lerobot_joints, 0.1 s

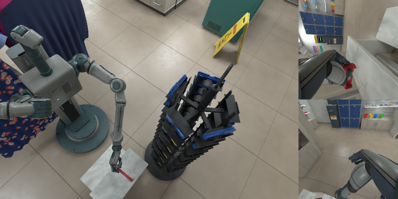R joints 123 -15 -130 116 -148 125 131, 271 -488 1070, 59 19 -79, -1 -97 -25, 93, tips 15 -10 122, 21 103 119, 4 105 123, -13 105 119, -28 101 98. L joints 84 16 60 71 3 7 -146, 665 -62 560, 71 -3 -70, 0 100 -4, 20, tips 17 -46 118, 22 -82 124, 3 -79 124, -8 -25 77, -19 -28 73. Torso joints 573. Camera 878 -146 1857, -28 42 -87, 76 65 7
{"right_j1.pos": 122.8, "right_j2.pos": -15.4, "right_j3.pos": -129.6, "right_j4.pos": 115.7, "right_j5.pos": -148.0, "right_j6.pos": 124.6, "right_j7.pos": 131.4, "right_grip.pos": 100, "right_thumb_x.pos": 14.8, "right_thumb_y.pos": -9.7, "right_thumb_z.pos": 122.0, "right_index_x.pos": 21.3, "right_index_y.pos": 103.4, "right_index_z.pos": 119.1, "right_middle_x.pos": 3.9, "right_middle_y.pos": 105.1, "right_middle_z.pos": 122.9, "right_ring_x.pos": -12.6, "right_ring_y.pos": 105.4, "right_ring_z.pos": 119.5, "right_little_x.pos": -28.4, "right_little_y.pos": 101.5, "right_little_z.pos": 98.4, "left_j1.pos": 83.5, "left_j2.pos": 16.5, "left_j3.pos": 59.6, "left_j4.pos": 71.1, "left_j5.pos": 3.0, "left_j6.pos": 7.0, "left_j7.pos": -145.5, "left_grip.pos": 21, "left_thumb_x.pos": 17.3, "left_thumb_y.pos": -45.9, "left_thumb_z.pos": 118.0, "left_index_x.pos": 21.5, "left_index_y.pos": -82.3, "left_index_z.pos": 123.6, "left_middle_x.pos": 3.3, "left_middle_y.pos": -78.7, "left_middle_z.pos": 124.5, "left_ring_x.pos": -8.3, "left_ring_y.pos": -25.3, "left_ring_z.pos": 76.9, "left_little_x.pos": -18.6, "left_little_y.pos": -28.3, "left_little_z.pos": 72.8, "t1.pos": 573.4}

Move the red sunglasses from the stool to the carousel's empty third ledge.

{"right_j1.pos": 122.8, "right_j2.pos": -15.4, "right_j3.pos": -129.6, "right_j4.pos": 115.7, "right_j5.pos": -148.0, "right_j6.pos": 124.6, "right_j7.pos": 131.4, "right_grip.pos": 100, "right_thumb_x.pos": 14.8, "right_thumb_y.pos": -9.7, "right_thumb_z.pos": 122.0, "right_index_x.pos": 21.3, "right_index_y.pos": 103.4, "right_index_z.pos": 119.1, "right_middle_x.pos": 3.9, "right_middle_y.pos": 105.1, "right_middle_z.pos": 122.9, "right_ring_x.pos": -12.6, "right_ring_y.pos": 105.3, "right_ring_z.pos": 119.5, "right_little_x.pos": -28.4, "right_little_y.pos": 101.5, "right_little_z.pos": 98.4, "left_j1.pos": 82.8, "left_j2.pos": 20.4, "left_j3.pos": 60.8, "left_j4.pos": 70.5, "left_j5.pos": 1.8, "left_j6.pos": -4.8, "left_j7.pos": -145.4, "left_grip.pos": 5, "left_thumb_x.pos": 20.5, "left_thumb_y.pos": -68.0, "left_thumb_z.pos": 103.8, "left_index_x.pos": 21.9, "left_index_y.pos": -71.2, "left_index_z.pos": 123.8, "left_middle_x.pos": 4.0, "left_middle_y.pos": -69.5, "left_middle_z.pos": 122.7, "left_ring_x.pos": -8.8, "left_ring_y.pos": -25.6, "left_ring_z.pos": 78.4, "left_little_x.pos": -15.8, "left_little_y.pos": -28.6, "left_little_z.pos": 71.6, "t1.pos": 573.4}
